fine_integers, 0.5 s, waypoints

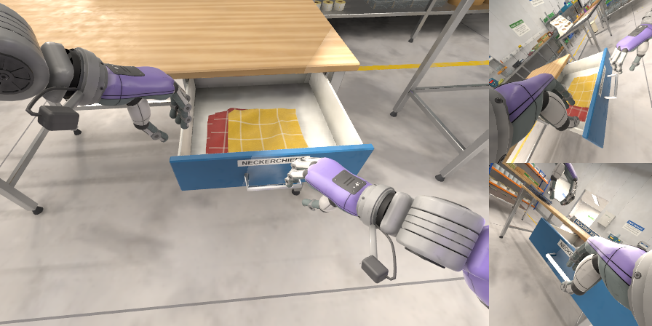R 429 -138 749, 37 23 -90, 74 50 44, 34, tips 15 22 124, 21 71 125, 4 71 125, -13 72 122. L 508 95 867, 11 -11 -99, -62 77 -15, 26, tips 15 -27 124, 21 -68 125, 4 -68 125, -13 -68 122. Base. Head -5 52. Camera 200 -6 1150, 61 -5 -79, -9 -100 0
42865,-13790,74896,13468,25225,5765,3397,1494,2225,12448,2113,7128,12546,409,7117,12509,-1283,7182,12200,50825,9505,86724,-10271,28944,-2195,2606,1522,-2659,12424,2110,-6764,12539,390,-6767,12516,-1282,-6765,12199,0,0,0,-859,9079

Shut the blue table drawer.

43859,-10628,73932,16473,20497,6939,3386,1509,2258,12444,2111,7133,12544,411,7122,12505,-1281,7186,12196,48385,19709,87149,-14016,26703,-2955,2583,1513,-2670,12424,2110,-6745,12535,388,-6760,12519,-1279,-6771,12196,1,1,-1,-888,9065
